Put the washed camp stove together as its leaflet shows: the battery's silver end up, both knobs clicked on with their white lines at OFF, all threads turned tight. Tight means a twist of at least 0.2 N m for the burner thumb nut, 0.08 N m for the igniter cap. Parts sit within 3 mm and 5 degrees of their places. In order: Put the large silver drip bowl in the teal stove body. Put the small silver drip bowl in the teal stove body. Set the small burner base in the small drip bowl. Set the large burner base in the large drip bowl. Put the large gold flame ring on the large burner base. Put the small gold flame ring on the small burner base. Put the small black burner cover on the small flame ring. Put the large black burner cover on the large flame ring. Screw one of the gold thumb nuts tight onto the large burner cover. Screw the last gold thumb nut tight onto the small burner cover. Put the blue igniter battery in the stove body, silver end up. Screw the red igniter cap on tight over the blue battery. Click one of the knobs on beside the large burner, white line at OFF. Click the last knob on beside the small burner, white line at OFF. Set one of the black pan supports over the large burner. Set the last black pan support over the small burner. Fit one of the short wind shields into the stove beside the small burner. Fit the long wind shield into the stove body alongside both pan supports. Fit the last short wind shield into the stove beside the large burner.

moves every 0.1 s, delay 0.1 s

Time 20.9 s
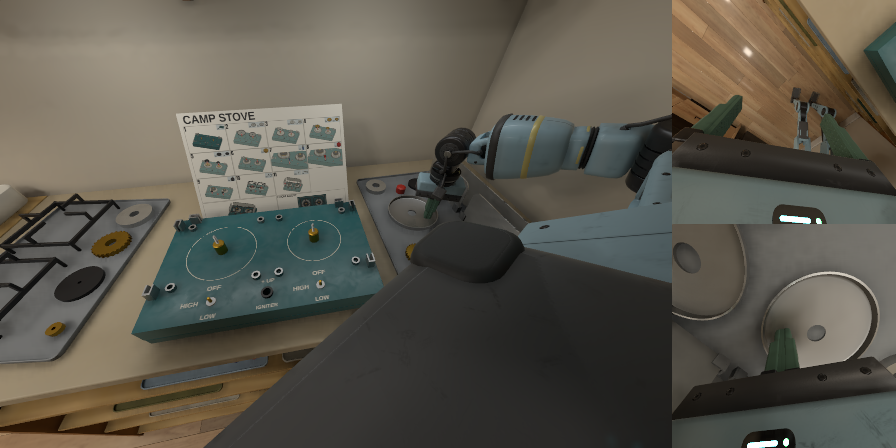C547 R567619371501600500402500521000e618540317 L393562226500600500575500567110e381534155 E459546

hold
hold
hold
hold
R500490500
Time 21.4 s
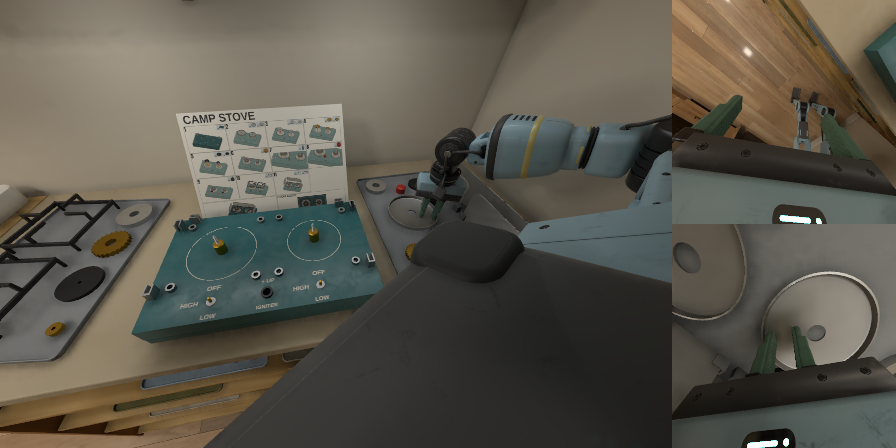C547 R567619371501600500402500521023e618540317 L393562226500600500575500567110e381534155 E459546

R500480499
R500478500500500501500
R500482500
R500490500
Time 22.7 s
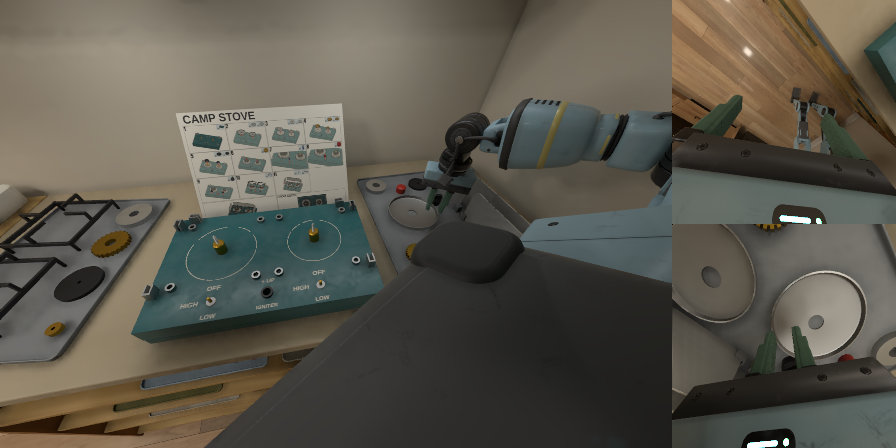C547 R569610368500600500407500538023e621535313 L393562226500600500575500567110e381534155 E459546

R505500493500513500500
R503500497500507500500
R501500499
hold
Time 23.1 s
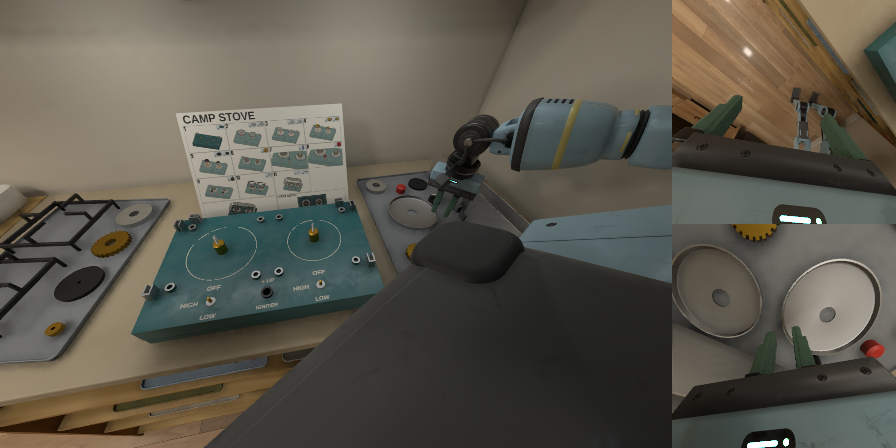C547 R572610365500600500417500556023e622532310 L393562226500600500575500567110e381534155 E459546

hold
hold
R500511500
R500521500500500499500
R501521500
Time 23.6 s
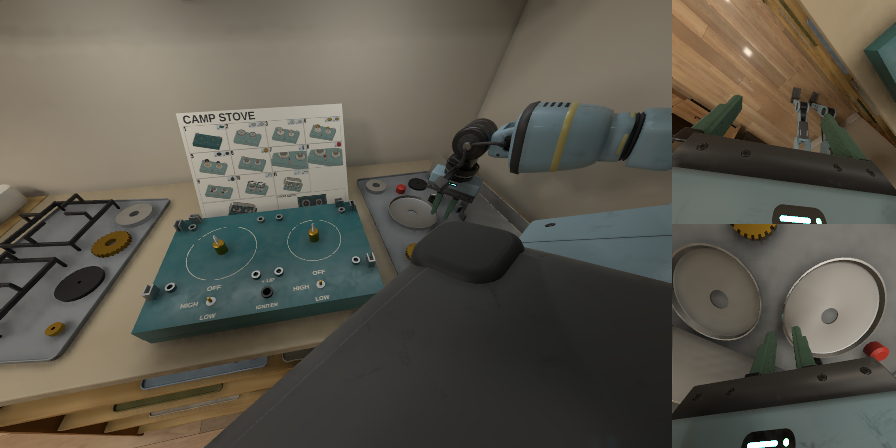C547 R572613365500600500417500556023e622533310 L393562226500600500575500567110e381534155 E459546

R500516500
R500509500
hold
hold
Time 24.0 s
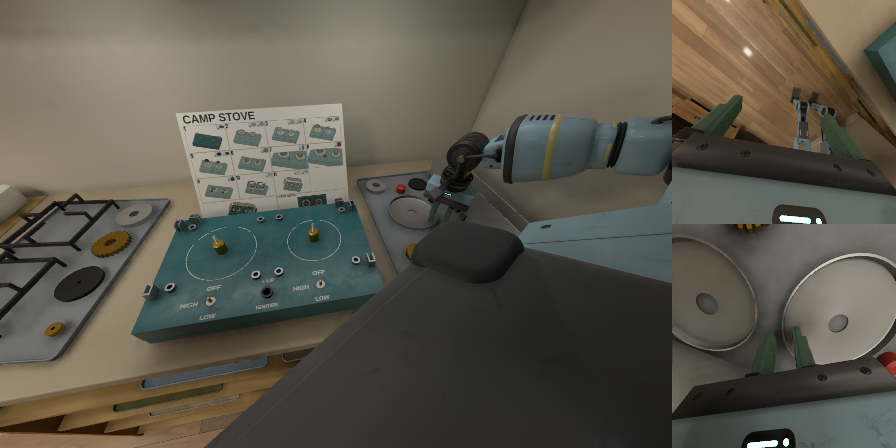C547 R572619365501600500417500556023e621535312 L393562226500600500575500567110e381534155 E459546

R500500500500500500477
hold
hold
hold
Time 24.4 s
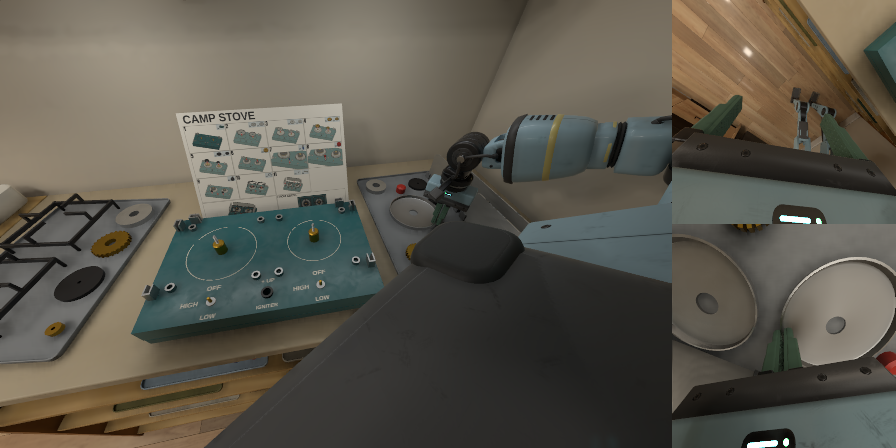C547 R572619365501600500417501556003e621534312 L393562226500600500575500567110e381534155 E459546

hold
hold
R500492500
R500483500
R499471499
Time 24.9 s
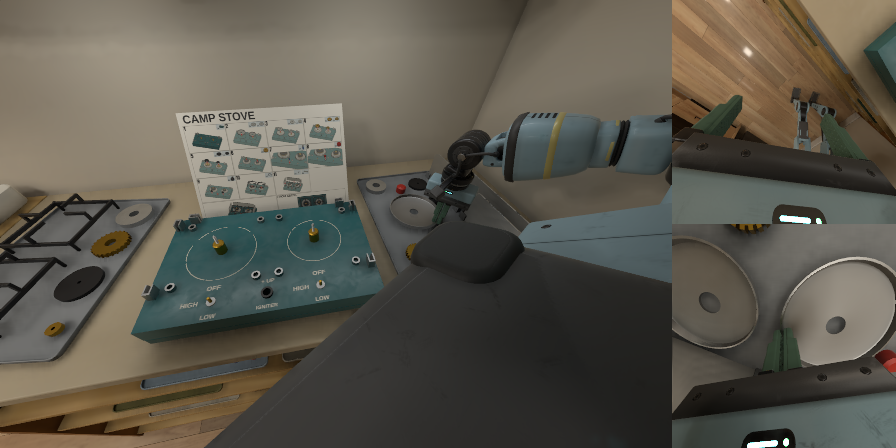C547 R572616365501600500417501556002e621534312 L393562226500600500575500567110e381534155 E459546

R495464498
R482464493
R467471487e497509507
R458476484e493516514
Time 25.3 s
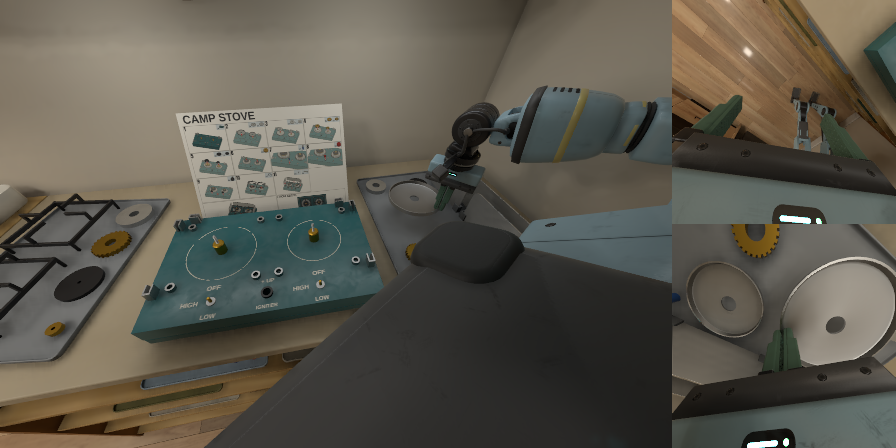C547 R566602363501600500418500557002e622531310 L393562226500600500575500567110e381534155 E459546

R455478483e488521520
R454481482
R454482483
R453484482499499500500
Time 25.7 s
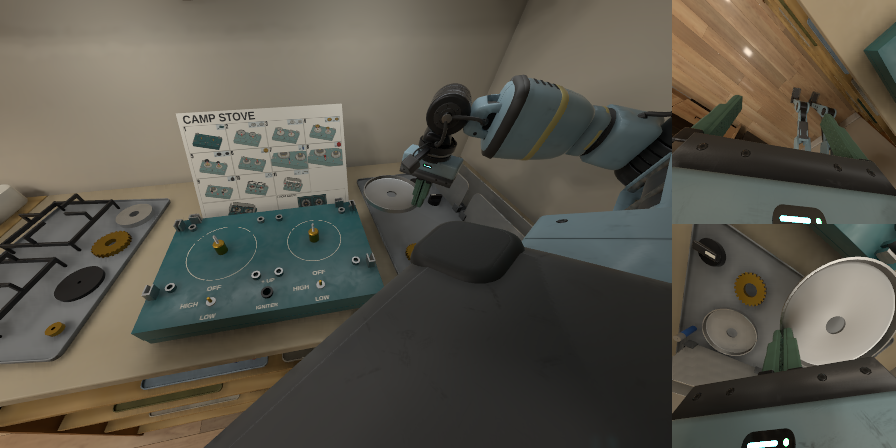C547 R547593355500600500418500557002e617541318 L393562226500600500575500567110e381534155 E459546

R452485482
R451487482
R451490482e452521529
R451494481e453507525
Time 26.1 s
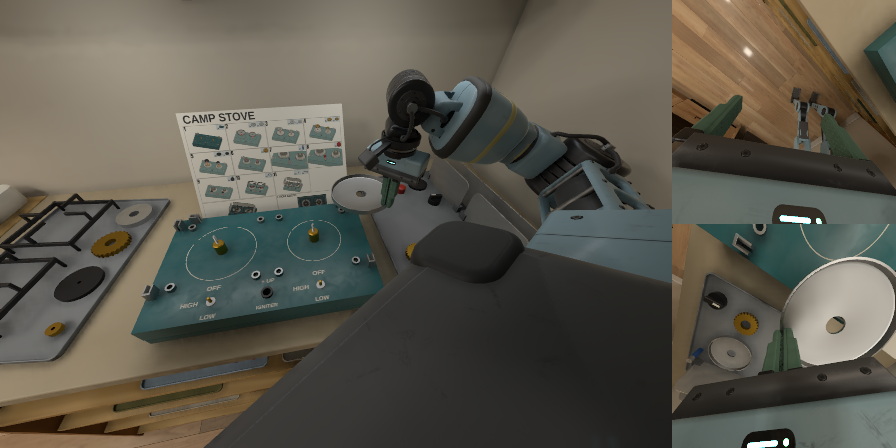C547 R525586346500600499418501557002e600556332 L393562226500600500575500567110e381534155 E459546

R451497481e456497521
R451499481e456491518
R450499481e455487515
R450500481e455483512
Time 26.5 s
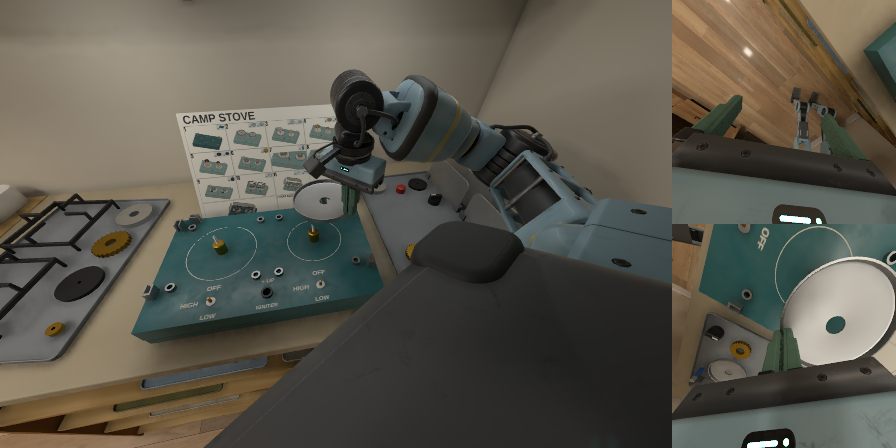C547 R503585338501600500418501557002e579556342 L393562226500600500575500567110e381534155 E459546

R450500481e455479509
R451500481e454482506
R451499482e450490502
R451500482e450497499
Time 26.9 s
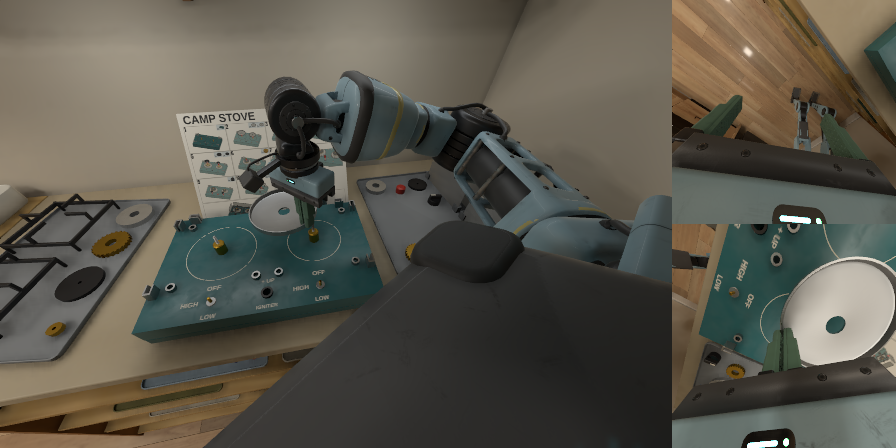C547 R481585329501600500417501556002e558548346 L393562226500600500575500567110e381534155 E459546

R450500481
R450500481
R452499483
R462500486
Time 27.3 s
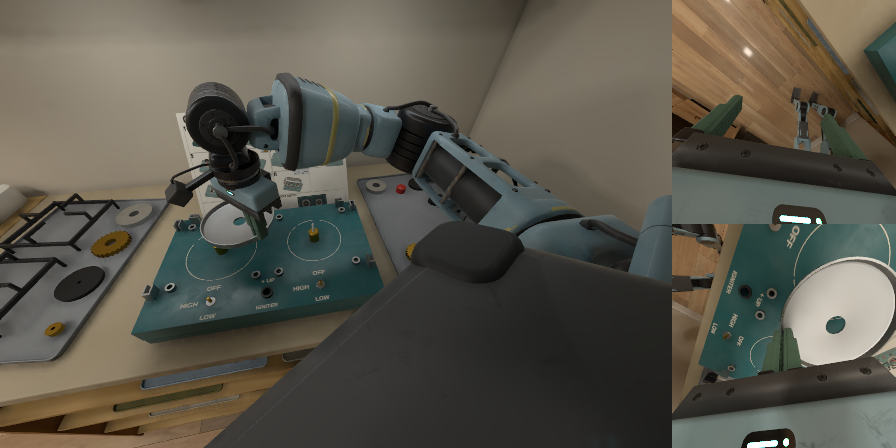C547 R460585320501600500417501556002e535547343 L393562226500600500575500567110e381534155 E459546

R473500490
R487500495
R497500499
hold
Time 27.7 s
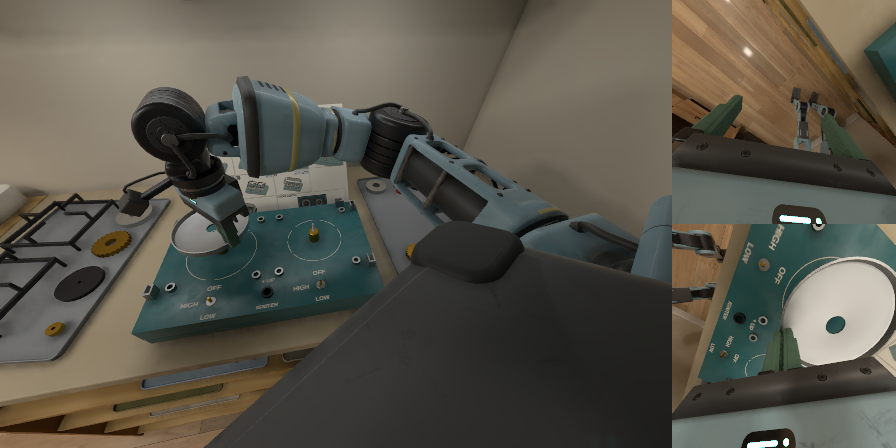C547 R450585317500600500417500556002e522546339 L393562226500600500575500567110e381534155 E459546

hold
hold
R496509500501500501500
R494518499
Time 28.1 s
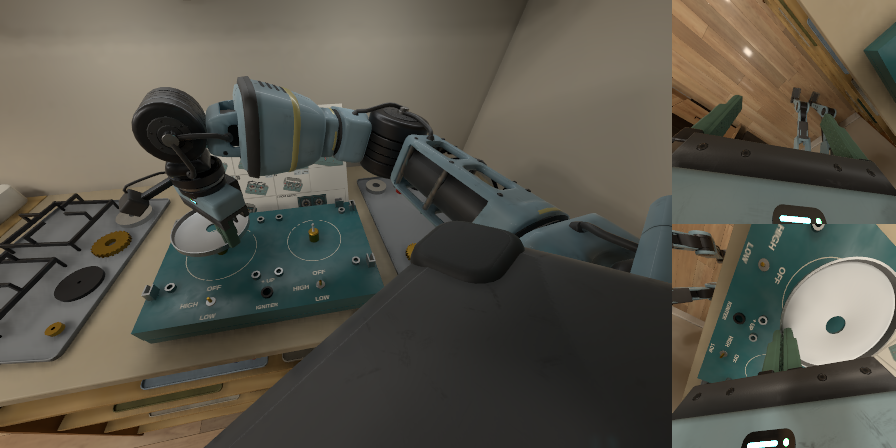C547 R450585317500600500417500556002e523546339 L393562226500600500575500567110e381534155 E459546

R495522499501500501500
R498520500
R500516500
R501512500
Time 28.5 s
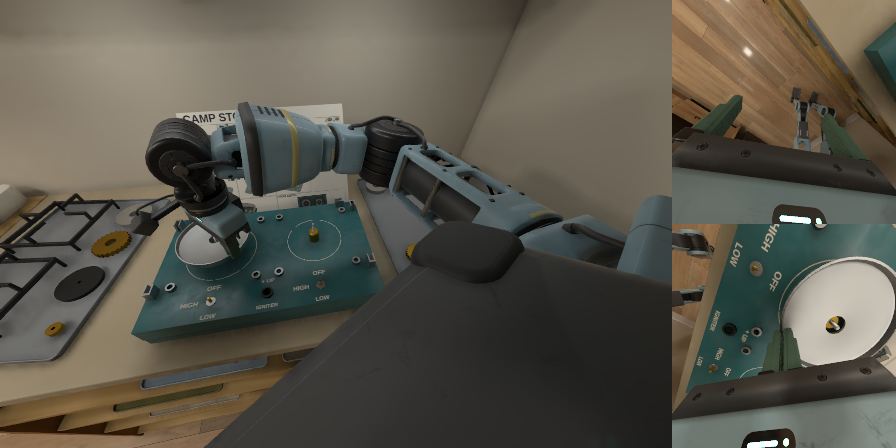C547 R448595316499600501417498556002e522551339 L393562226500600500575500567110e381534155 E459546

R500513500
R500516500
R500515500
R500512500
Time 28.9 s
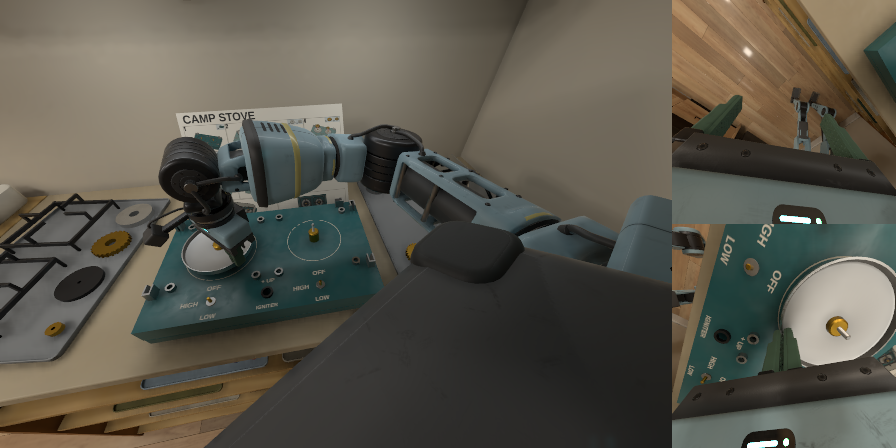C547 R448601316499600501417498556002e522554339 L393562226500600500575500567110e381534155 E459546

R500506500
hold
hold
R500501500500500500519
hold
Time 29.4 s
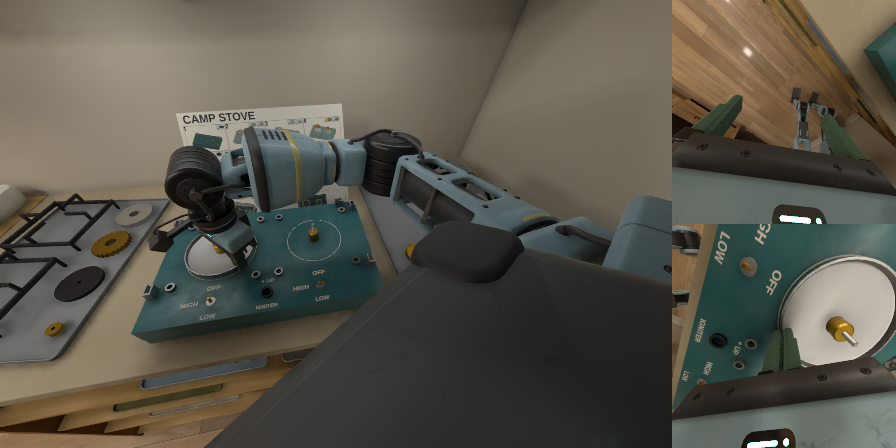C547 R448603316499600501417498556002e523556339 L393562226500600500575500567110e381534155 E459546

hold
hold
hold
hold
R500487501
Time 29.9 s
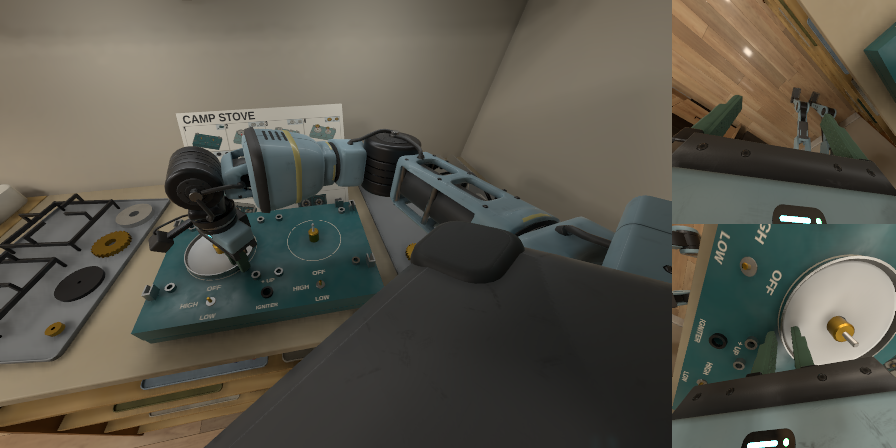C547 R448604316499600501417498556021e523556339 L393562226500600500575500567110e381534155 E459546

R503474503
R516471510500501500503
R530475520
R538480526500501500500
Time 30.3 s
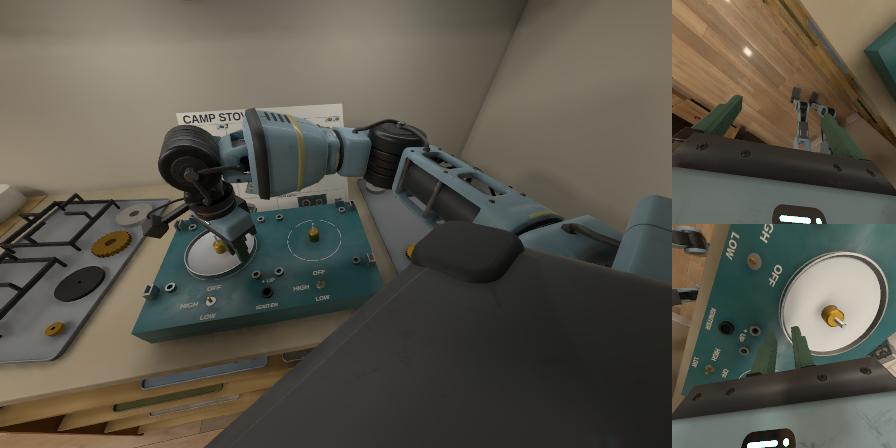C547 R451595318499600501418498557024e526551341 L393562226500600500575500567110e382534155 E459546

R541485528499502500500
R543489528e545493508
R544493527500501499500e546494505
R545498525500502499500
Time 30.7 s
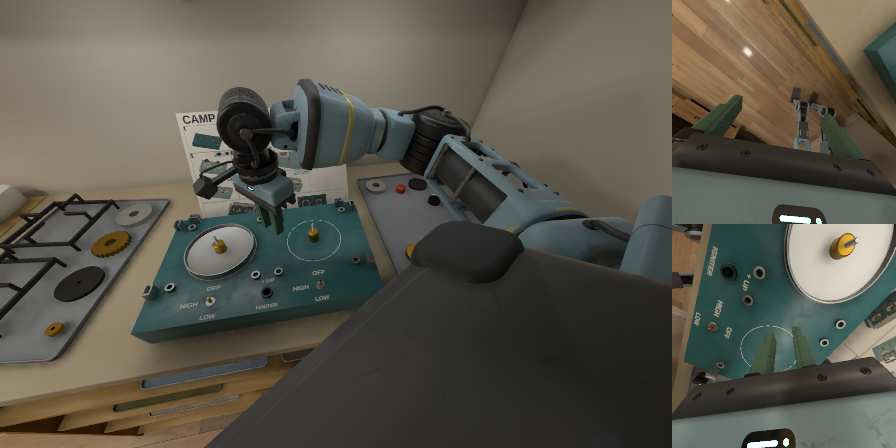C547 R468588331498600501419498558024e544548345 L393562226500600500575500567110e381534155 E459546

R546504523
R547509521500501499500
R547511519500502500500
R548512517
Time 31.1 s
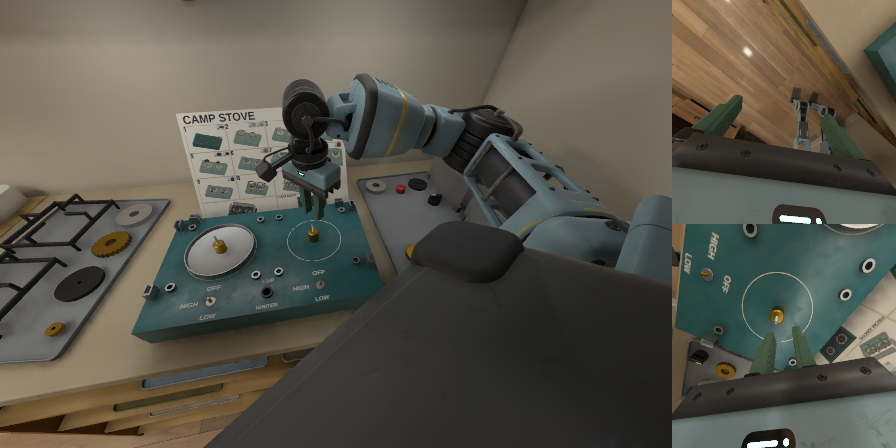C547 R489589341499600501420499560024e565549345 L393562226500600500575500567110e381534155 E459546

R548513515500502500500
R549514512
R549513510500501499500
R550513508500502499500
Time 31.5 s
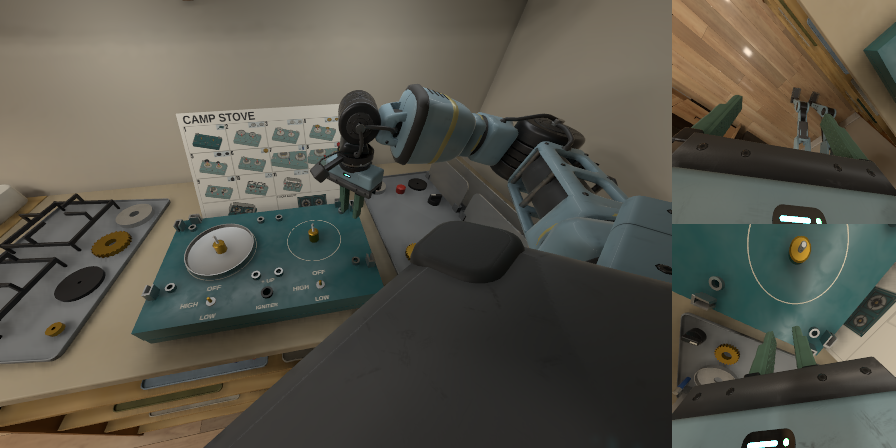C547 R510595349499600501422499562024e587551339 L393562226500600500575500567110e381534155 E459546

R550513506499502500500
R551513504499502500500
R550513502
R550513500500502500500
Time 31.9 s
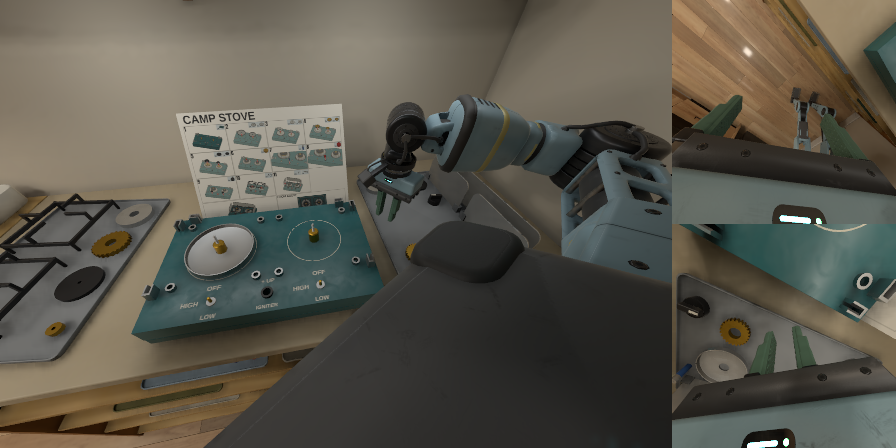C547 R532601352499600500423500564024e607548328 L393562226500600500575500567110e381534155 E459546

R551512498
R550512496500501500500e531490462
R547512496500502500500
R538509497
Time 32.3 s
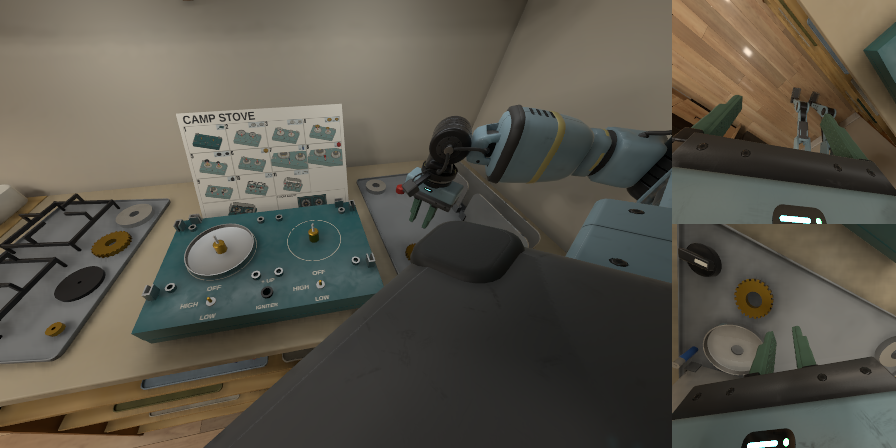C547 R555606351500600500424500565024e622543312 L393562226500600500575500567110e381534155 E459546

R527507498
R514504499
hold
hold
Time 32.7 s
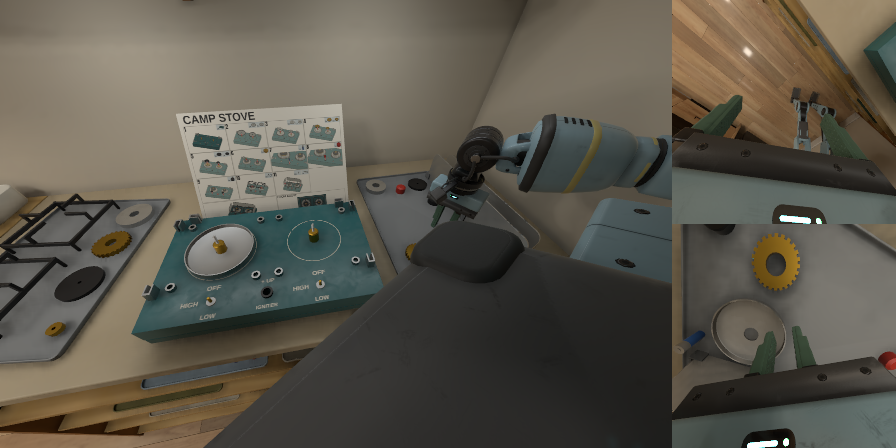C547 R568610351499600500425500566024e628541303 L393562226500600500575500567110e381534155 E459546

hold
hold
R502510502500501499500
R504520504
R503521503
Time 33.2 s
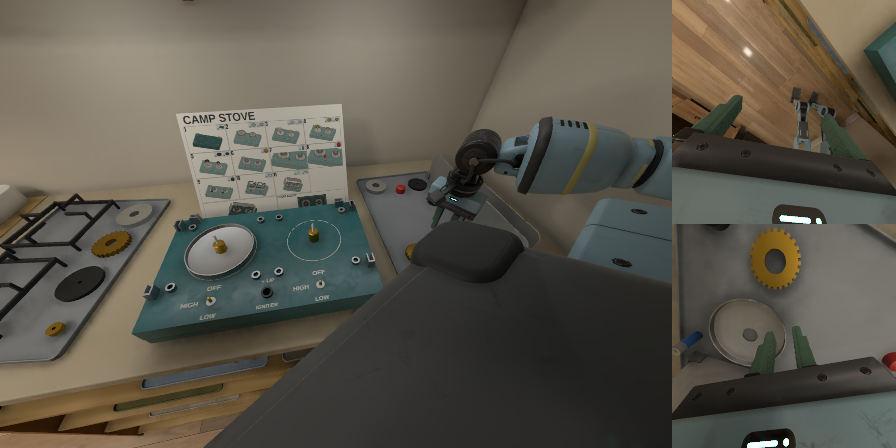C547 R568613351500600500426501567024e627541304 L393562226500600500575500567110e381534155 E459546

R501516501
R500509500
hold
hold
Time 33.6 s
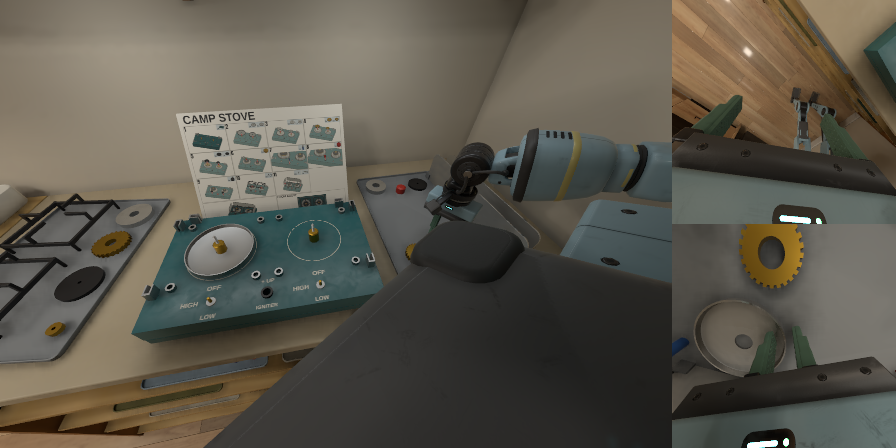C547 R569618352501600500426501567024e626541305 L393562226500600500575500567110e381534155 E459546

R500499500500500500476
hold
hold
hold
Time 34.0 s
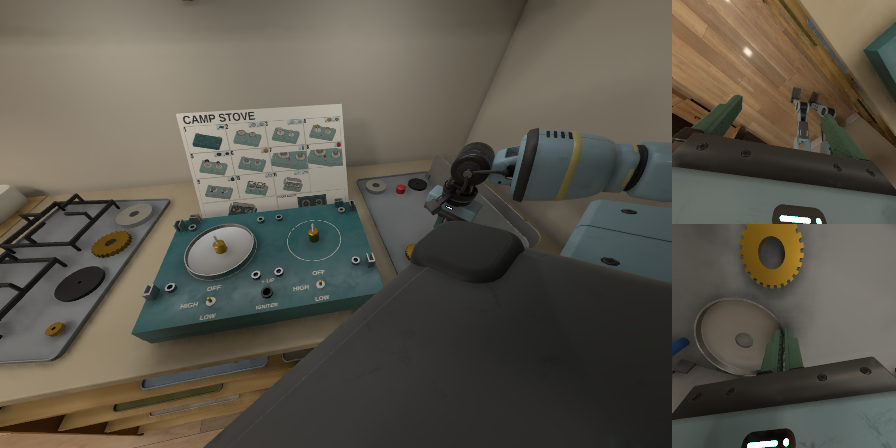C547 R569618352501600500426501567005e626541305 L393562226500600500575500567110e381534155 E459546

hold
hold
R500493500
R498485500
R488478502
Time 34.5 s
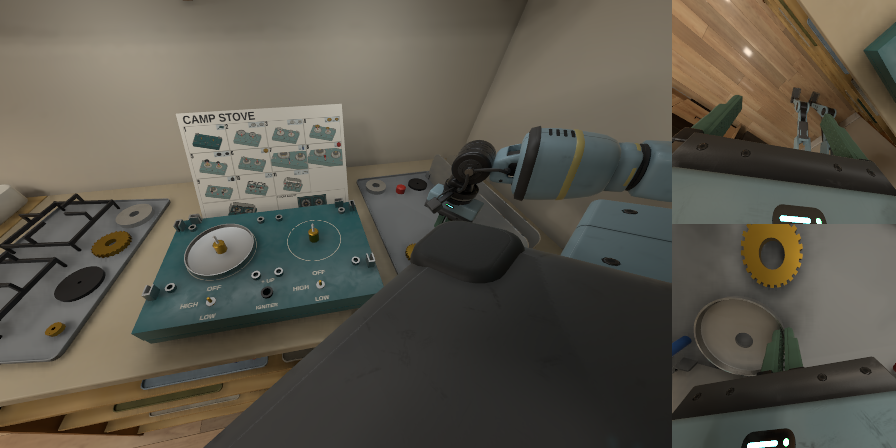C547 R568616352500600500426500567004e627541305 L393562226500600500575500567110e381534155 E459546

R475474504
R463475506
R456479507
R454481507
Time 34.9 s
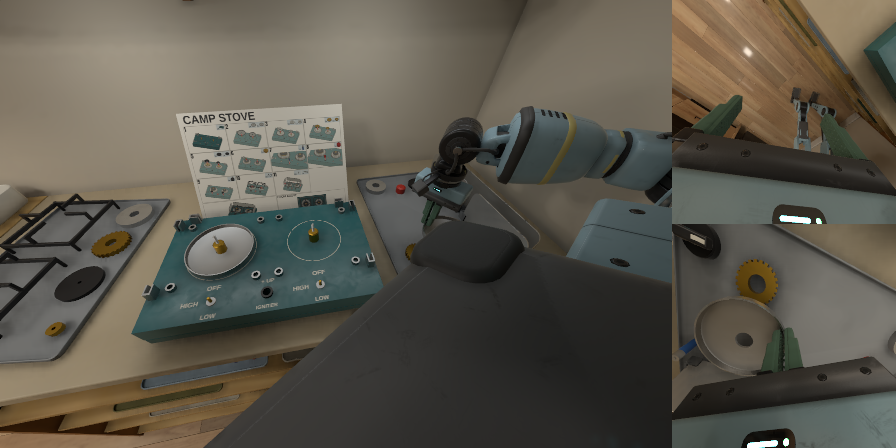C547 R556606353500600500426500567004e623542311 L393562226500600500575500567110e381534155 E459546

R453481507
R453481505
R453481503
R453481501500499500500e460503530
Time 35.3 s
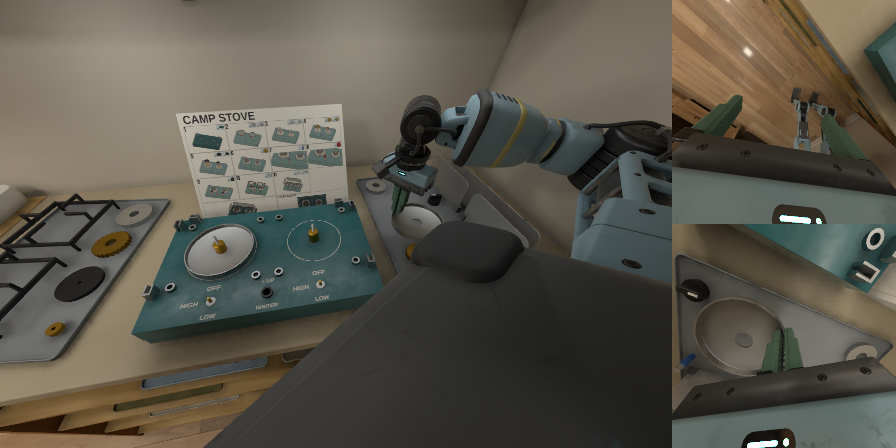C547 R535597356500600500426500568004e609547326 L393562226500600500575500567110e381534155 E459546

R453480499
R453480498
R454481497
R453480495
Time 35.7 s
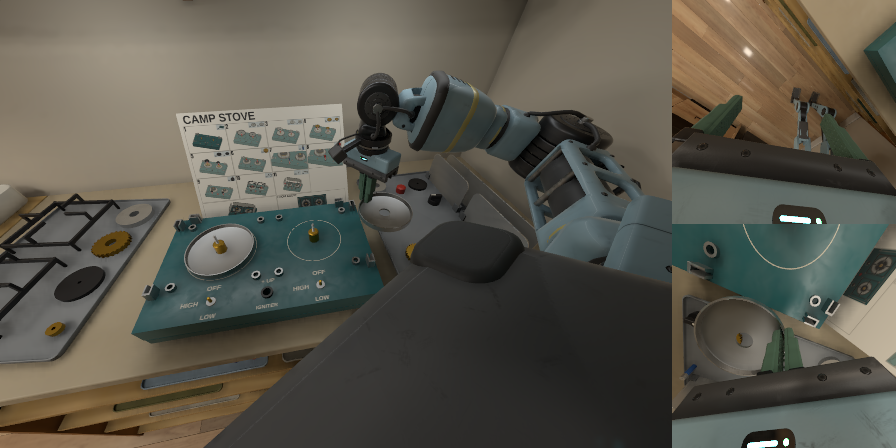C547 R514588355500600500426500567004e591548338 L393562226500600500575500567110e381534155 E459546

R453481493
R453481491
R455481489e454485509
R454480488e456476505
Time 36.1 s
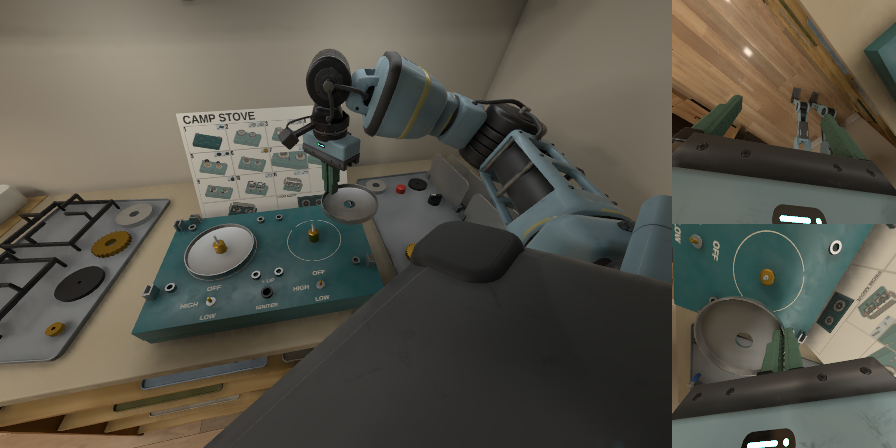C547 R493580351500600500426500567004e570547344 L393562226500600500575500567110e381534155 E459546

R456484489e460473501
R466501492e470487500
R478520495e482505501
R490527497e493511501
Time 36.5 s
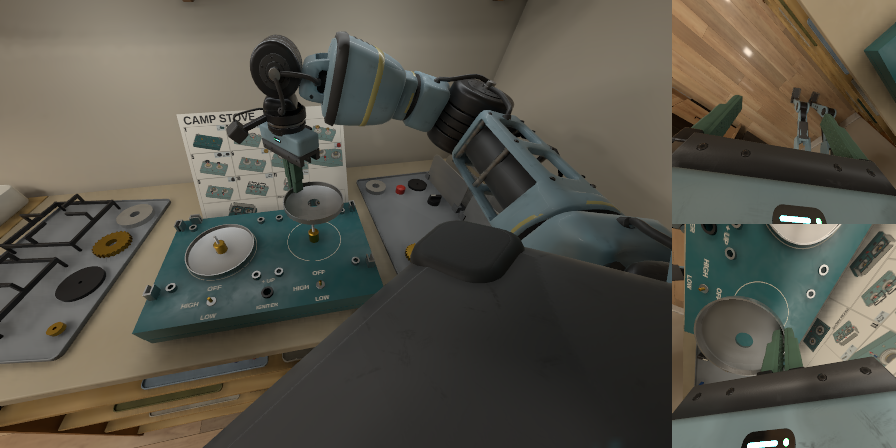C547 R476577347500600500426500567004e553538346 L393563226500600500575500567110e382534155 E459546

R498522499
R501512500
R501505500
hold
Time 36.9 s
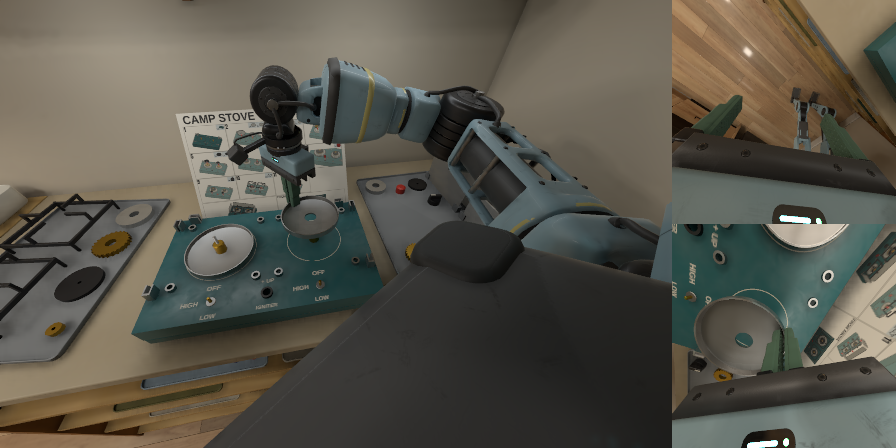C547 R475585346500600500426500567004e552542346 L393562226500600500575500567110e381534155 E459546

R500500500
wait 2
R501510501
R502519501499500500500
R502522501
R501520501
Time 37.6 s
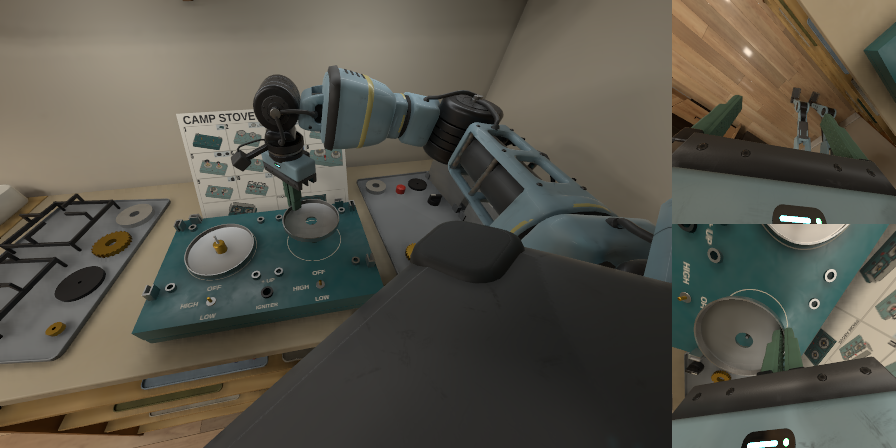C547 R475590346500600500426500567004e553544346 L393562226500600500575500567110e381534155 E459546

R501516500
R500511500
R500513500
R500517500
